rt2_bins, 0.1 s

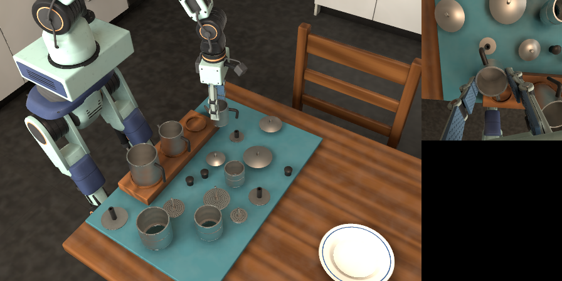R 416 155 131, 1 0 -100, 33 -94 0, 55. Base. Camera 1032 -655 1090, -43 53 -74, 82 57 -7

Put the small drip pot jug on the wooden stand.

0 116 122 129 127 128 108 170 128 128 128
